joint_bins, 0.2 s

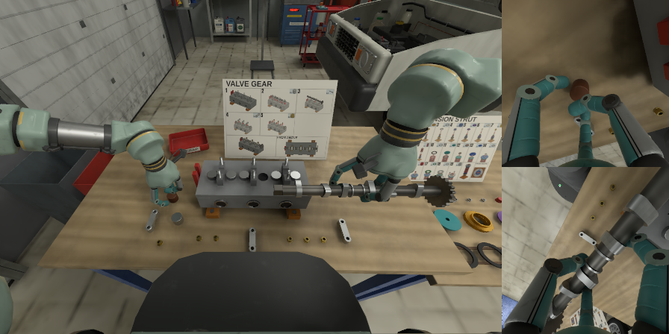R joints 118 57 -108 129 -101 107 -148, 342 -258 1055, -14 0 -99, 99 4 -14, 54, tips 0 -4 145, 57 29 146, -30 22 147. L joints 104 46 -127 111 -111 71 -48, 460 256 886, 2 -1 -100, -2 -100 1, 43, tips 0 -17 120, 32 -18 147, -31 -18 147. Torso joints 383. Base. Head 0 48. Camera 107 -2 1416, 67 0 -75, 0 -100 0

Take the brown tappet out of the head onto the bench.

128 128 128 128 128 128 128 70 128 128 128 128 128 128 128 128 128 128 128 128 127 129 128 127 77 128 128 127 128 128 128 128 128 128 128 128 128 128 128 128
